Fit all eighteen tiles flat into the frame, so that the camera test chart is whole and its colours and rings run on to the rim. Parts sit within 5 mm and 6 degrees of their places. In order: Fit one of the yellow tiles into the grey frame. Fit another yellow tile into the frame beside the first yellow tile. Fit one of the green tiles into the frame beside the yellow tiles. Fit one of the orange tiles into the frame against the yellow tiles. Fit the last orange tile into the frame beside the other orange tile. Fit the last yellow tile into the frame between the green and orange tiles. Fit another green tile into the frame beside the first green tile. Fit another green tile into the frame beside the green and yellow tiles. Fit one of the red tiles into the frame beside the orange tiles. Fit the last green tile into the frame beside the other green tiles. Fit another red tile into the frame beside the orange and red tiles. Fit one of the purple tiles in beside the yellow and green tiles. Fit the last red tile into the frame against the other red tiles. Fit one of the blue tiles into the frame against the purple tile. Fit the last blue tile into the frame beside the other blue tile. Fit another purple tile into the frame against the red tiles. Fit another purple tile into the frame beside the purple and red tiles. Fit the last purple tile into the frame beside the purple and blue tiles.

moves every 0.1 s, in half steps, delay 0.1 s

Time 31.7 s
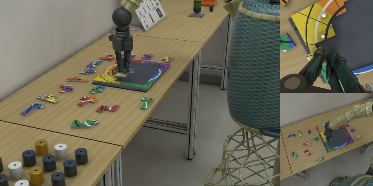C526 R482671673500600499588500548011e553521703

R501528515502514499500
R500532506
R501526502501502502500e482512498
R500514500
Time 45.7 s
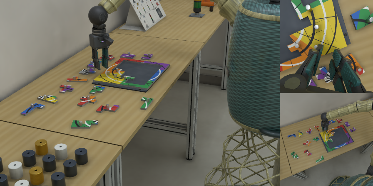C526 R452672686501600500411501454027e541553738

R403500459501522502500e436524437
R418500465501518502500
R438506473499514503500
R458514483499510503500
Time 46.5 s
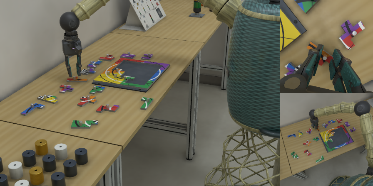C526 R425677675501600500404500473027e521562720

hold
R503510501
R503522503
R503528501
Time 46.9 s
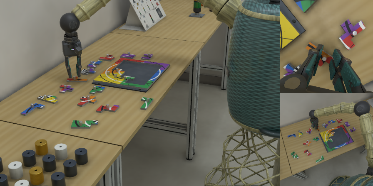C526 R425678675500600500404500473027e521563720

R500524500
R500516500
hold
hold
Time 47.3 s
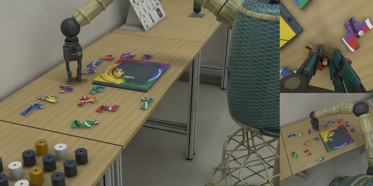C526 R425683676500600500404500473027e519565719

R501498497500500500480
hold
hold
R500500500
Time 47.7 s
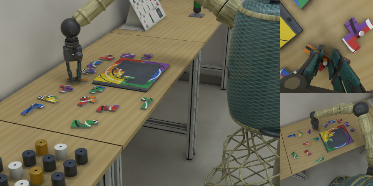C526 R425683675500600500404500473013e519565719

hold
hold
R500466500
R503436501500502500500e522472509
R511436507500512500500e527468512
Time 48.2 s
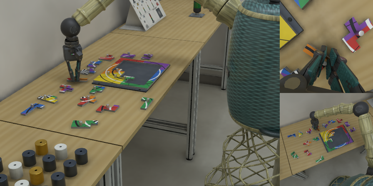C526 R425683676500600500404500473011e520564719

R521462518500524500500e527470512
R535484534500544500500e533466516
R550494548500560500500
R562498557499570498500
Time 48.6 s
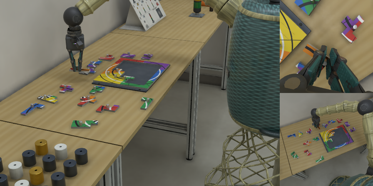C526 R430671680500600500400500492011e527556723

R565498560501576497500
R565498560501580497500
R568498561501580497500e550452504
R568498561501580497500
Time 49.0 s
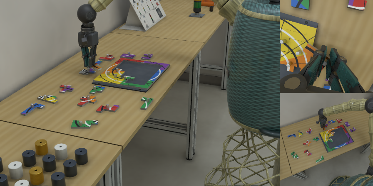C526 R442671691499600500408500540011e537545725

R566498562499578498500
R563498561499578498500
R565498560502578499500
R559498554502570499500
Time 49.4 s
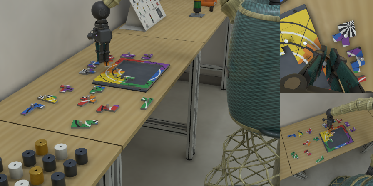C526 R458671706500600499454501589011e548535725

R550500546501560497500e525472487
R535508534501544497500
R522518522500528500500
R512526511500514500500
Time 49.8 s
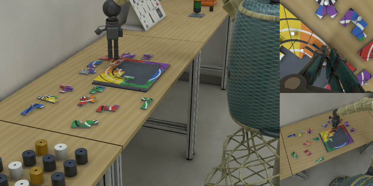C526 R469672716500600500498500600011e554529722

R506530504502506499500
R503524501
R499514498500500500500
R499504498
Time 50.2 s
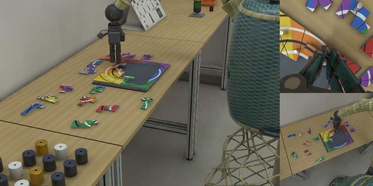C526 R471678718500600501504499600011e551530720

hold
hold
R501500497
R503502497
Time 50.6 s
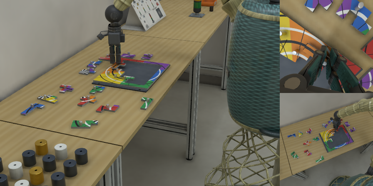C526 R471679718500600500504500600011e551531721

R505504496
R503504497
R501502497
R499504498
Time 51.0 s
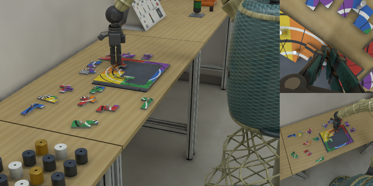C526 R471679717500600500504500600011e550531720

R499508498
R499510498500498500500
R499510498
hold
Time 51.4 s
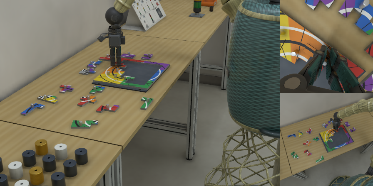C526 R471681717500600500503500600011e549532720

R500500500
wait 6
R499500498500500500510
R499500498500500500507
hold
hold
hold
hold
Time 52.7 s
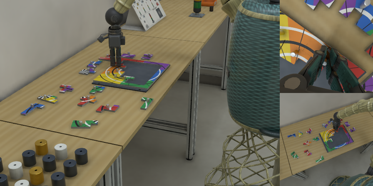C526 R471682717500600500503500600011e549532720

hold
R500498500
hold
hold
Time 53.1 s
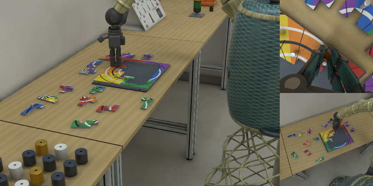C526 R471682717500600500503500600018e549532720

hold
R500474500
R499450496500500500509
R490452484500498500500
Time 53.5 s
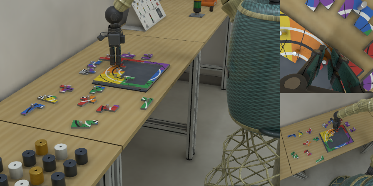C526 R471678717500600500504500600018e550531720

R474470467
R451490445500496500500
R436498425500494500500
R426498409500494500500
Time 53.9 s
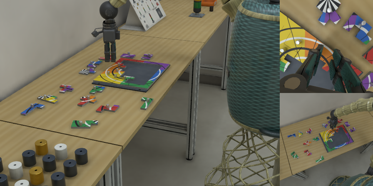C526 R463673708500600500501500600027e549529716

R422500402500494500500
R417502401500494500500e439530445
R418502403500494500500e442534448
R418500403499494503500
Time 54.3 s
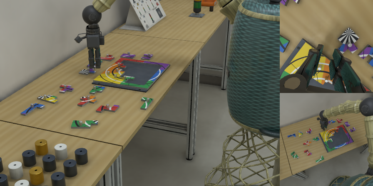C526 R446673687501600501497499600027e536534703

R419500401499492503500
R419498401498492501500
R417500402498494501500
R417500402499494503500
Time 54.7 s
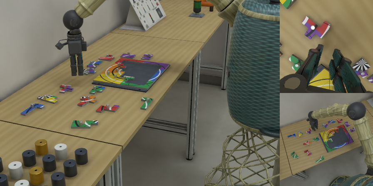C526 R428672666501600500491500600027e524543690

R417500400501494502500
R417500401501494502500
R420502403499492503500
R428502415499494503500
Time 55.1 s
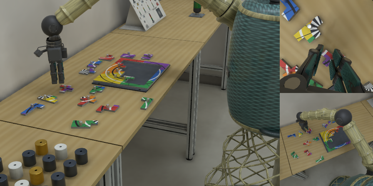C526 R410672644501600500487500599027e512555674

R439500426499496503500
R454506446499496503500
R469514466
R484520484501498502500
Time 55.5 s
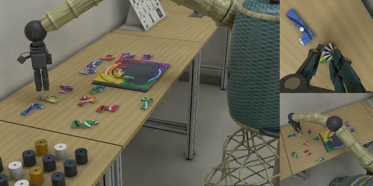C526 R398674630501600500483500599027e505569663

R494520494
hold
R500502500
hold
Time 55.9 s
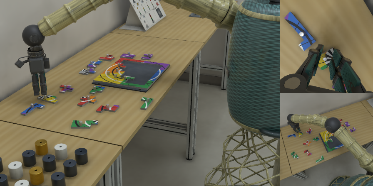C526 R396677628500600500483500598027e503573660

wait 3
R501498502
hold
hold
R502500499
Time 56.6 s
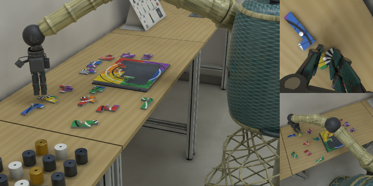C526 R396677629500600500483500598027e503573660

hold
R500502500
R500510500e496508508
R502522499
R502528499
R502526499
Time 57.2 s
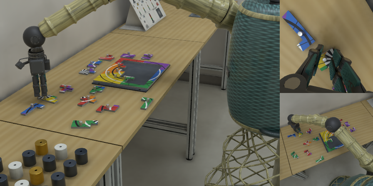C526 R397679629500600500483500598027e502574661

R502516499
R500506500
hold
hold
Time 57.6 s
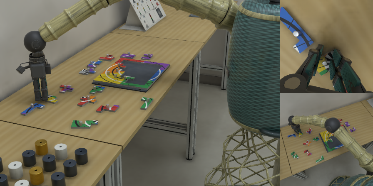C526 R397683629500600500483500598027e502576661

R500500500500500500480
hold
hold
hold
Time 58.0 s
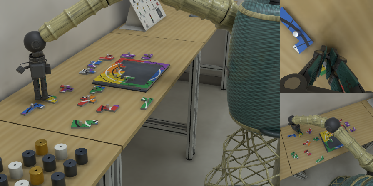C526 R397683629500600500483500598011e502576661

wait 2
R502464499
R503434501500502500500
R514434510500508500500
R533462522499514498500
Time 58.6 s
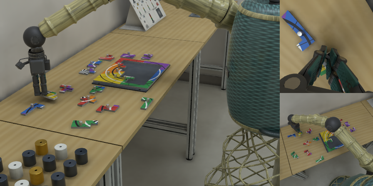C526 R397676629500600500483500599011e503572661

R553484543499524498500
R572494562500534500500
R588496571500542500500
R595496573499544498500
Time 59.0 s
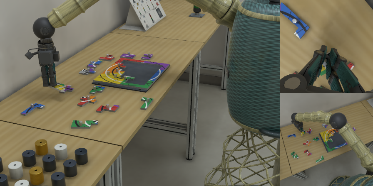C526 R405672636500600500497500600011e511558667

R596498575501544497500
R596498577501546497500e554434528
R597498579501546497500
R597498579499546498500
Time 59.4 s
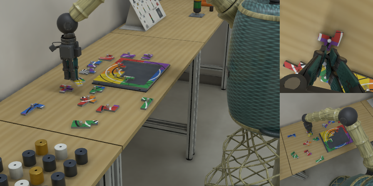C526 R428671654499600500534500594011e523541673

R594498578499546498500
R594498576501546497500
R596498575501544497500
R596498577501544497500
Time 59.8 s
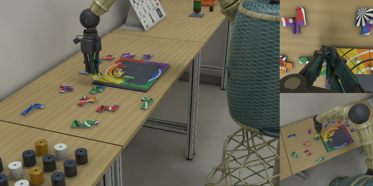C526 R450671671499600500564501577011e535529677

R596498577501546497500
R591500574501544497500
R582500567501540497500
R571500558500534500500
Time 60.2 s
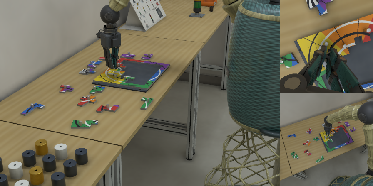C526 R471671687500600500586500551011e546520680

R552508541500524500500
R535518528501516497500
R516528516501508497500e486510507
R506534504502504499500e480514511
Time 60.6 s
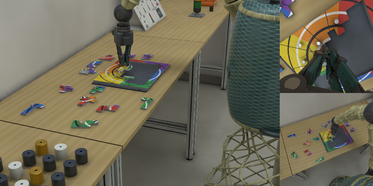C526 R483673697500600500594500533011e551517682

R503526501e482512504
R500514500e490508501
Re496502501
hold
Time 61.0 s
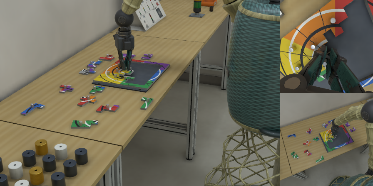C526 R483679698500600500595500532011e547520684

hold
hold
R501500497
R502504493498498501500
R502504493
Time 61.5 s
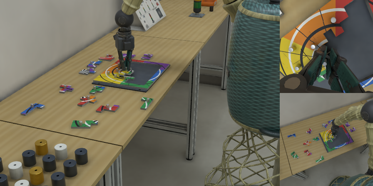C526 R484679698500600500595500532011e547520684

R501504497
R502504499
R502506499
R500508500
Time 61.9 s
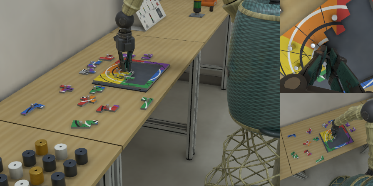C526 R484680697500600500595500532011e547520684

R499510498
R499508498
hold
hold
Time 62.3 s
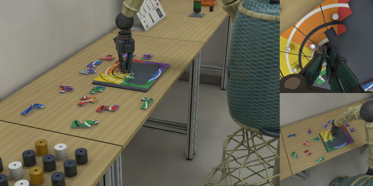C526 R484682696500600500595500533011e545521684

R500500500500500500510
R500500500500500500507
hold
hold
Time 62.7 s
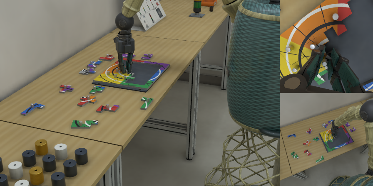C526 R484682697500600500595500532018e545522685

hold
hold
R499472498
R501448496500498500509
R506450481502488499500
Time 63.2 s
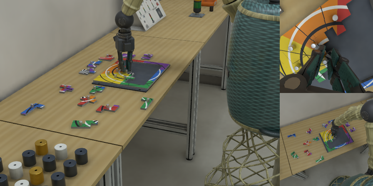C526 R483678696500600499595500533019e547520684

R510470463502476499500
R515488433500460500500
R524496409500444500500
R529500395500434500500
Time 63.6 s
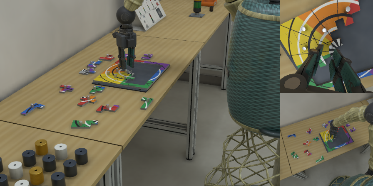C526 R486673686500600500584500554027e553515681

R532500383500428500500
R531500381499428498500
R532500379499426498500
R532500379497426499500e501500489
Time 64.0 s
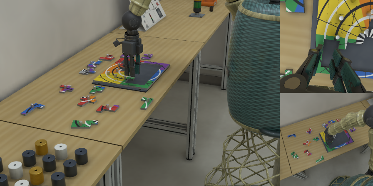C526 R493672661500600501545499589027e556513674

R533500381497426499500e497502491
R532500383497428499500e493504486
R531500381497428499500e487508481
R527500395498434501500e484510484
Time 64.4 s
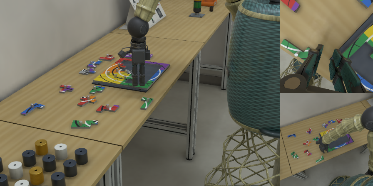C526 R500672635500600501491499600027e556513669

R523502412498444501500
R518508435497460499500
R512516456497474499500
R507520477497486499500
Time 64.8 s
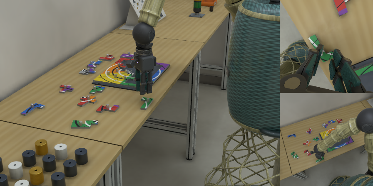C526 R504674618500600501455499589027e553515663

R503518490498494501500
R499510498500498500500
R500504500
hold
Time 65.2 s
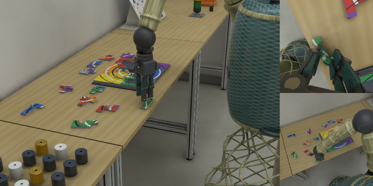C526 R505677616500600500451500587027e550517661

hold
R501512497
R503524497
R501528497
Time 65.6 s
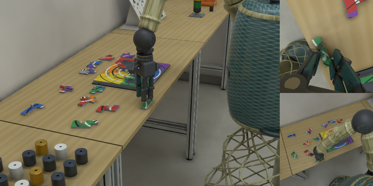C526 R505679616500600500451500587027e549518660

R500524500
R500514500
R502506499
hold
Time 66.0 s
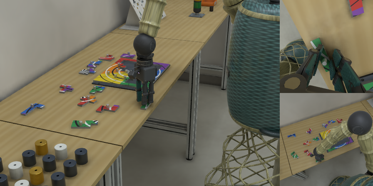C526 R505683616500600500451500587027e546520657

hold
R500500500500500500480
hold
hold
